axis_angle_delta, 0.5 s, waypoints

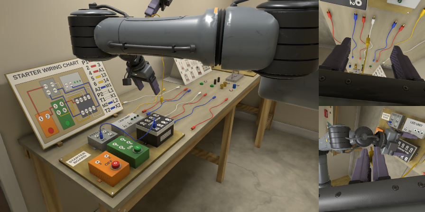R 575 -92 1294, 0 76 -65, 42 -59 -69, 10. L 539 -36 1012, 0 -50 -87, 100 0 0, 75. Base. Camera -19 642 1353, 54 -72 -43, -80 -60 0

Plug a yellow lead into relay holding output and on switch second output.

right position: 0.0 0.1 2.7; rotation: -0.13 0.44 0.89 0.1; gripper: 0.0
left position: 0.1 -0.2 -1.2; rotation: -0.30 -0.83 0.46 0.2
base: 0.0 0.0 0.0
